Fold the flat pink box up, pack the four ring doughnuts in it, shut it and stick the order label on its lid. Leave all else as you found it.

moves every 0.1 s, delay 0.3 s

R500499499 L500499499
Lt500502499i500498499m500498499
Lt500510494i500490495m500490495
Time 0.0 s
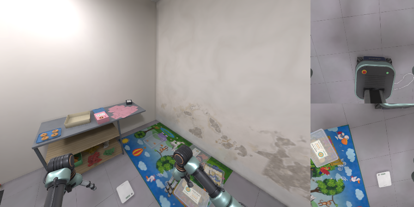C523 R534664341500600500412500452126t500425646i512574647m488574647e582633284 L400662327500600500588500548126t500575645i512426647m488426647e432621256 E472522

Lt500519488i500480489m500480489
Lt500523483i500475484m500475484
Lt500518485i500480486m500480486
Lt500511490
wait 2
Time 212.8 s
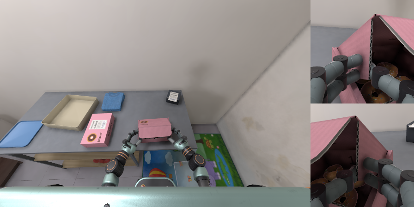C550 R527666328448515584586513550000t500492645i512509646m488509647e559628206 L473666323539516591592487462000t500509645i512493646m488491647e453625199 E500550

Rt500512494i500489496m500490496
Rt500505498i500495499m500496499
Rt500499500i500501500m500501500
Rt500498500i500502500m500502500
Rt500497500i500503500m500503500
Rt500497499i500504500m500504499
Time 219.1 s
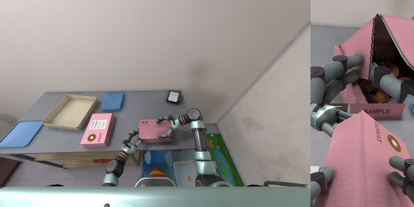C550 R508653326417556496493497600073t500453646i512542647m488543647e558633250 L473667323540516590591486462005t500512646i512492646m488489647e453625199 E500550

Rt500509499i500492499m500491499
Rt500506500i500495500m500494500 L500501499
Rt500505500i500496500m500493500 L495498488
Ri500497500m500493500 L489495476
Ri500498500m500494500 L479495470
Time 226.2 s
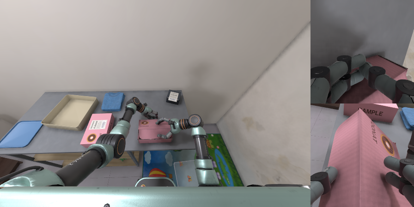C550 R508656326417554511495473596061t500459646i512536646m488538647e558634241 L503678361567574499574433509000t500505645i512496647m488496647e456615286 E500550

R501516498518500501500t500505500i500496500m500497500
R502519495515501501500m500497500
R502515496509501500500t500505500i500496500m500496500
R501508499504500500500t500505500i500496500m500495500
Rt500506499i500495500m500493499
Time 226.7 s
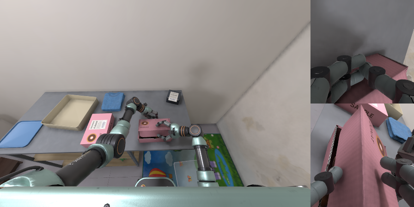C550 R508661326416546527495442582048t500466645i512530646m488532646e559634231 L503678361567574499574433509000t500505645i512496647m488496647e456615286 E500550

Rt500507499i500495500m500491499
Rt500508498i500495499m500489498
Rt500509498i500495499
Rt500509498
Rt500505499i500498500m500492499
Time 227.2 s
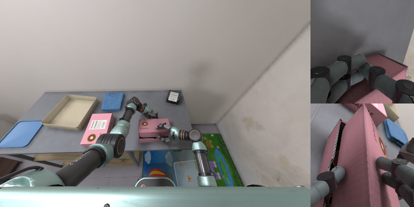C550 R508664324415543531495436576043t500469645i512525646m488532647e559633227 L503678361567574499574433509000t500505645i512496647m488496647e456615286 E500550

Rt500502500i500499500m500493499
Ri500501500m500494499
Rt500501500m500495500
Rt500501500i500501500m500496500
Rt500499500i500501501
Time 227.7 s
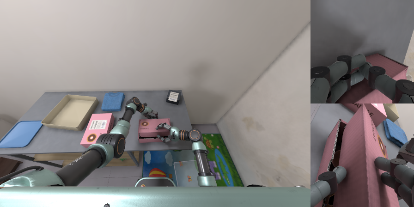C550 R508664324415543532496435576040t500470645i512523646m488531646e559633227 L503678361567574499574433509000t500505645i512496647m488496646e456615286 E500550

hold
Ri500502500
R501502500497500500500i500501500m500498500 L501502501500500500500
R501501498490500500500i500499500m500501500
R501499497484500499500t500499500i500501500m500502500
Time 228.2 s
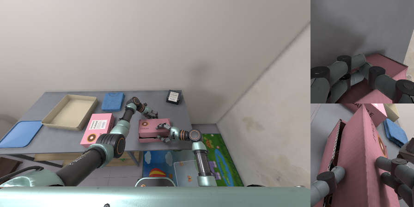C550 R508664324415543531495436576043t500468645i512525647m488531647e559633227 L503678361567574499574433509000t500505645i512496647m488496646e456615286 E500550

R501499497482500499500t500498500i500503500m500502500
R500500497482500499500t500499500i500502500m500499500
R501501496482500499500t500498500i500503500m500500499
R501502496481500499500t500494500i500510500m500503500
R501502497481500500500
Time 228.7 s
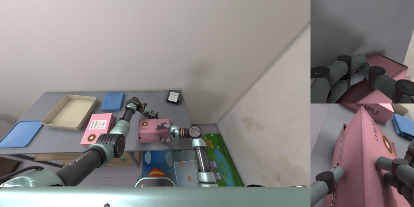C550 R508663323416550522495453588049t500467645i512527646m488537647e559634230 L503678361567574498574433509000t500505645i512496647m488496646e456615286 E500550

R501503498482500500500t500495500i500509500m500501500
R501505498481499499500
R501510498483499499500
R501516498487500500500
R501517498491500500500i500501500m500497499
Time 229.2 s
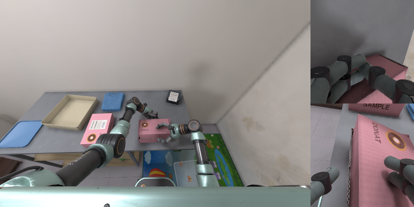C550 R508663321417555505495483598062t500461645i512537646m488543647e558634238 L503678361567574499574433509000t500505645i512496647m488496646e456615286 E500550

R501513498m500496499
R501507499
Rm500495500
R501503500m500495500
hold
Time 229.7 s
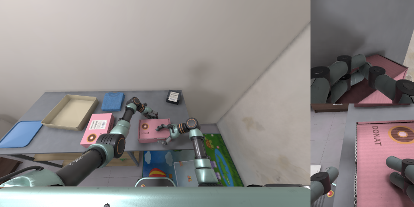C550 R508668319417556496494499600064t500460645i512538646m488543646e559634243 L503678361567574499574433509000t500505645i512496647m488496646e457615286 E500550

Rm500494501
hold
Rm500494501
hold
hold
Rm500495500
hold
hold
hold
Rm500496500
R501503500499500500500
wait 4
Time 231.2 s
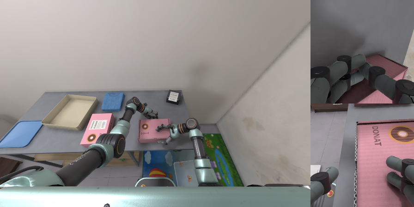C550 R508668320417556496495499600062t500460645i512539646m488540647e559634243 L503678361567574499574433509000t500505645i512496647m488496646e456615286 E500550

Rm500497499
hold
Rm500498499
Rm500499500
hold
hold
Rm500500501
hold
hold
Rm500501500
hold
hold
Rm500502500
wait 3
Rm500502500
Rm500503500
hold
hold
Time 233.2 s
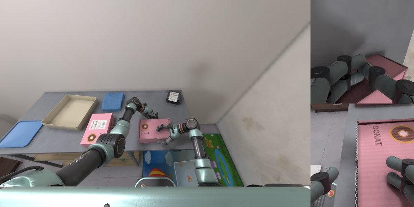C550 R508668320417556496495500600062t500460645i512539646m488540646e559634243 L503678361567574499574433509000t500505645i512496647m488496646e456615286 E500550

hold
Rm500503501
hold
hold
hold
Rm500504500
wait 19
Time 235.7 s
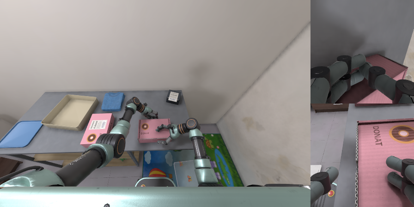C550 R508669319417556496494500600063t500460645i512539646m488541647e559634243 L503678361567574499574433509000t500505645i512496647m488496646e456615286 E500550

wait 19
Rm500502500
hold
hold
hold
hold
hold
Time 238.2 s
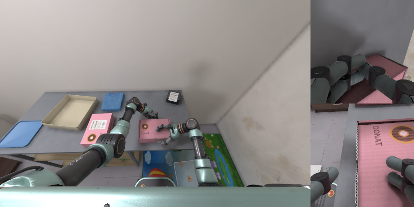C550 R508669319417556496495500600063t500460645i512539646m488541647e559634243 L503678361567574499574433509000t500505645i512496647m488496646e456615286 E500550

hold
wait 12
R501491500 L501499507
R502479500 L500495513
R507465501m500498500 L495486513
R511460501m500497500 L491478508
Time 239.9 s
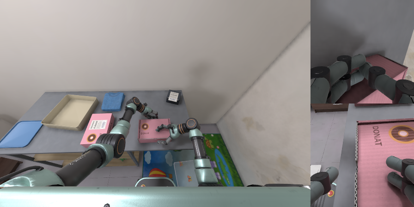C550 R508668319417556496495500600063t500460645i512539646m488541647e559634243 L503678361567574499574433509000t500505645i512496647m488496646e456615286 E500550

R510471500 L489473505
R506491504502500501500t500504500i500496500m500496500 L490474503
R508502525514501503500t500512500i500488500m500489500 L493476503
R513506549528502505500m500488500 L498478504
R519505562534504505500t500512500i500488500m500488500 L502480503
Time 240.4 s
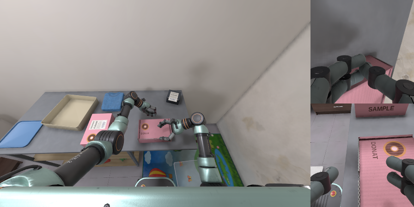C550 R511653320417556496495500600062t500460645i512539646m488540647e561634244 L499668365567574499574433509000t500505645i512496647m488496646e455613289 E500550

R523503563534506503500t500505500i500495500m500495500 L504479503
R527500561533509501500t500504500i500495500m500495500 L503479502
R529497558532510499500t500502500i500498500 L501479501
R533495556530512497500t500511497i500492498m500491498 L500479500
R536494556528514495500t500502500i500498500m500498500 L500478500
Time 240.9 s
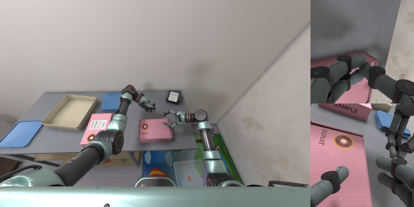C550 R518654346415545526502453588035t500474645i512525647m488527647e569632250 L498656367567574499574433509000t500505645i512496647m488496646e455613288 E500550

R539494552526515493500t500510497i500492498m500492498 L501479499
R542493549525516492500t500495502i500503501m500501501 L501479499
R546492546523517490500 L501480498
R545491542520517490500 L500480497
R531495526513512493500 L500487498
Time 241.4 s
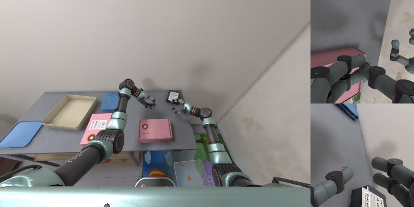C550 R536650375427529562512416553021t500482644i512519645m488520646e576629259 L498645367567574499574433509000t500505645i512496647m488496646e455612289 E500550

R513500510t500499500m500501500
R502502501
hold
hold
hold
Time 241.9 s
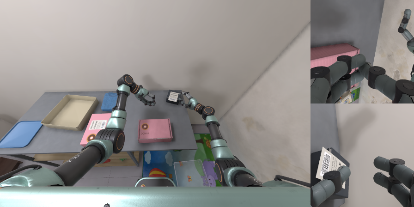C550 R551646389444519580510405530030t500476646i512523647m488522647e580627264 L497638366567574499574433509000t500505645i512496647m488496646e455612289 E500550

L502501499
R501502499
hold
hold
hold
hold
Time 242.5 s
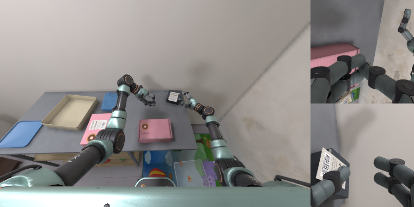C550 R551646389444519580510405530030t500476646i512523647m488523647e580627263 L498638366567574499574433509000t500505645i512496647m488496646e456612289 E500550

hold
R501505500e497504500 L501505500e496504500
R501513500e497512500 L501512500e496512500
R501522500e497520500 L501521500e496520500
R501528501e496523500 L501527500e496524500
R501529501e496523501 L501528500e495524500
R501525501e497522500 L501525500e496522500
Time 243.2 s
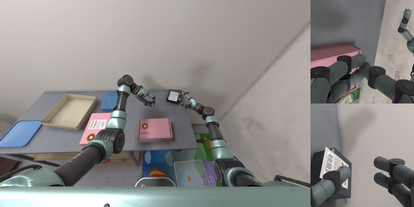C550 R551646389444520580510405530030t500476646i512523647m488523647e580626263 L498638366567574499574433509000t500505645i512496647m488496646e456611289 E500550

R501524500e497523500 L501524500e496522500
R502519500e498523499 L501518500e496521501
R502512500e498518499 L501510500e496516502
hold
R501501500
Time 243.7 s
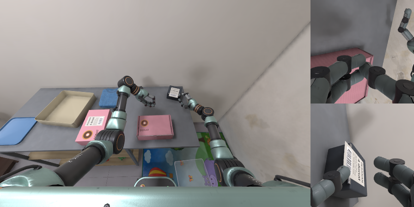C550 R551648389444519580510405530030t500476646i512523647m488523647e579626263 L498640365567574498574433509000t500505645i512496647m488496646e455611289 E500550

hold
hold
hold
hold
E498498
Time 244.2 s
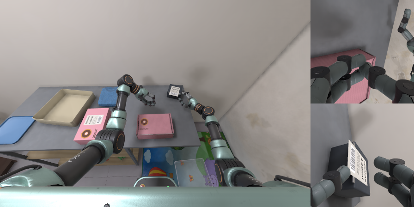C550 R551646389444519580510405530030t500476646i512523647m488523647e579627263 L498638366567574499574433509000t500505645i512496647m488496646e456612289 E500550

E484483
E462460
E445443
E447446
R501502500
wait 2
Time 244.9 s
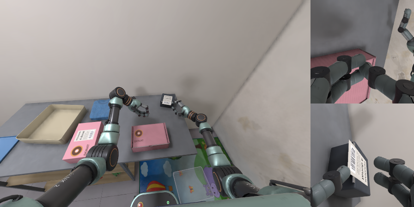C543 R533649392435519574506405531030t500476646i512523647m488523647e575630271 L482640363567574506572433517000t500505645i512496647m488496646e449614282 E494543

hold
hold
hold
hold
hold
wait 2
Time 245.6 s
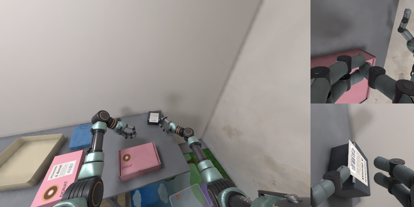C536 R512651394427519565502405531030t500476646i512523647m488523647e570632278 L466643358566574514569433526000t500505645i512496647m488496646e443617274 E486536

hold
hold
hold
hold
hold
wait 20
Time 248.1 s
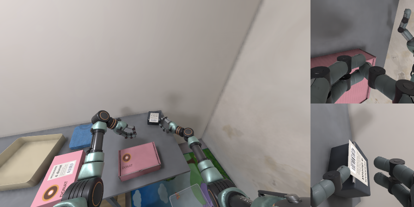C536 R512651394427519565502405531030t500476646i512523647m488523647e570632278 L466643358566574514569433526000t500505645i512496647m488496646e443617274 E486536

hold
hold
hold
hold
hold
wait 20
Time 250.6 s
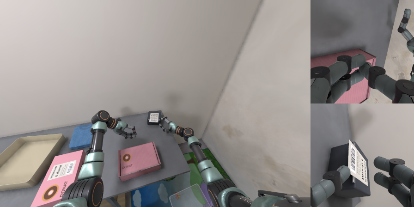C536 R512651394427519565502405531030t500476646i512523647m488523647e570632278 L466643358566574514569433526000t500505645i512496647m488496646e443617274 E486536

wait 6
R497510503
R494518506501499500500
R491522508
R491520509500498500500
R489514511
R488507512 L501501500
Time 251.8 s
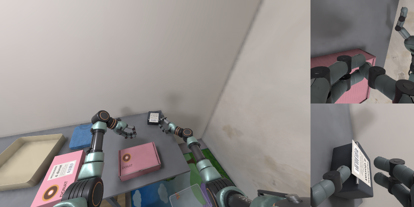C536 R511655395426519565502405531030t500476646i512523647m488523647e568632280 L466643359566574514570433526000t500505645i512496647m488496646e443617275 E486536

R486504513
R486503513
R487503513
R488503512
R492503508
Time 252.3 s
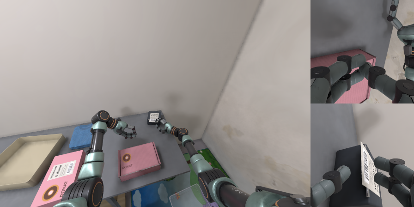C536 R504660400425519563502405531030t500476646i512523647m488523647e561628288 L466643358566574514570433526000t500505645i512496647m488496646e443617274 E486536

hold
hold
Rt500505500i500496500m500496500
Ri500495500m500495500
Rt500506500m500495500
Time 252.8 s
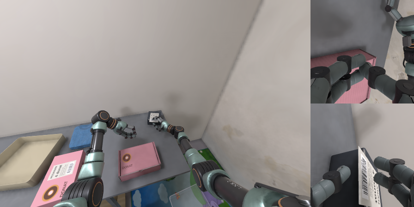C536 R499661404425519563502405531030t500476646i512523647m488523647e557624294 L466643358566574514569433526000t500505645i512496647m488496646e443617274 E486536

Rt500506500i500495500m500495500
Rt500506500i500495500m500495500
Rt500506500i500495500m500495500
Rt500506500i500495500m500495500
Rt500505500i500495500m500495500
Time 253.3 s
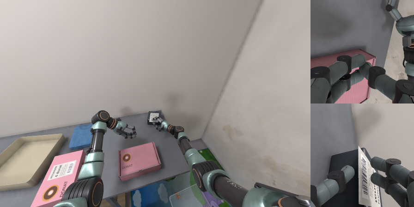C536 R499661404425519563502405531019t500482646i512518647m488518647e557625293 L466643358566574514569433526000t500505645i512496647m488496646e443617274 E486536

Rt500505500i500495500m500495500
Rt500505500i500495500m500495500
Rt500505500i500495500m500494500
Rt500501500i500495500m500499500
Rt500503498i500499499m500497498
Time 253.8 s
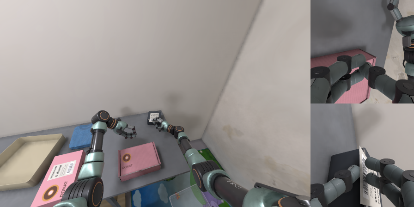C536 R499661404425519563502405531004t500490646i512511647m488511647e557625294 L466643358566574514569433526000t500505645i512496647m488496646e443617274 E486536

Rt500505497i500498498m500495497
hold
Rm500494498
hold
R502502501
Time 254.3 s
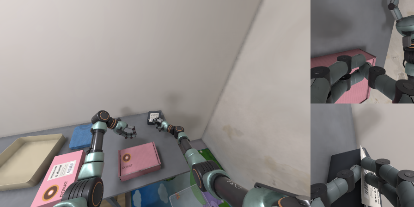C536 R499661404425519564502405531000t500493645i512507646m488510647e557625294 L466643358566574514569433526000t500505645i512496647m488496646e443617274 E486536

hold
Ri500498500
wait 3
R502493505
R502484509
R502477512
R502477512
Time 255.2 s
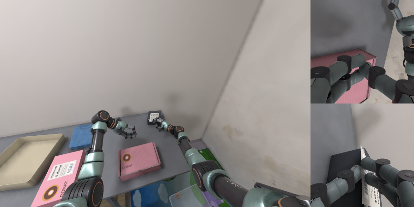C536 R499660404425519563502405531000t500493645i512507646m488510647e557625294 L466643359566574514569433526000t500505645i512496647m488496646e443617274 E486536

R502477510t500504499
R502477508t500503499
R501477507
R501477507
R501477506
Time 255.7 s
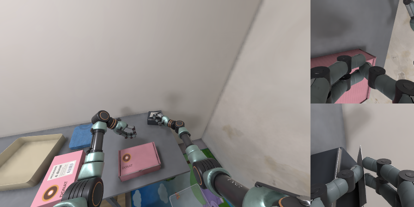C536 R500650409425519563502405531000t500493645i512508647m488506646e558623295 L466643358566574514569433526000t500505645i512496647m488496646e443617274 E486536

R501478504
R501486502
hold
R501501500
hold
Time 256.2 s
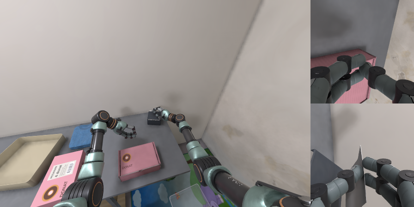C536 R500637412425519564502405531000t500493646i512508647m488506646e558622297 L466643358566574514569433526000t500505645i512496647m488496646e443617274 E486536

hold
hold
R501501499
hold
hold
